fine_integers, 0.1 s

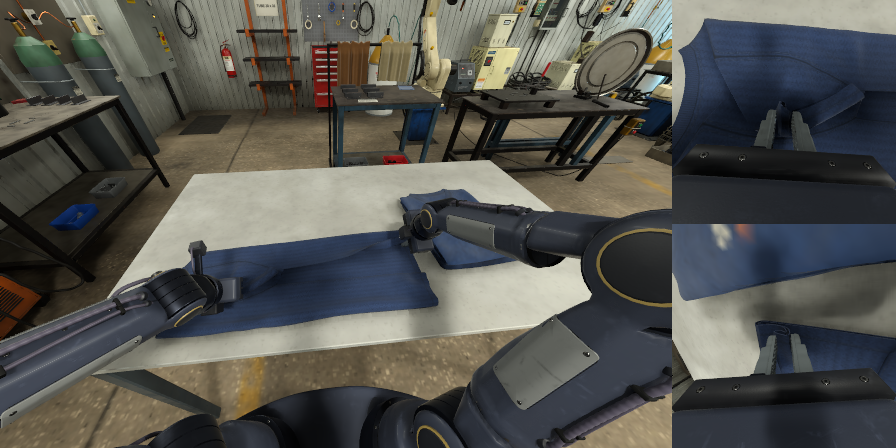R 505 -269 830, 50 1 -87, -87 -3 -50, 18. L 381 225 836, 57 2 -82, 3 -100 0, 20. Base. Camera 54 -8 1338, 73 -8 -68, -10 -99 0
50457,-26904,83029,-19553,18966,-5056,1796,38130,22526,83605,-29914,-468,-9305,2011,0,0,0

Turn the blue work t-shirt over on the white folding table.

50031,-26887,82828,-20434,19803,-3801,1796,37710,22514,83398,-30234,-455,-8159,2011,13,2,-2
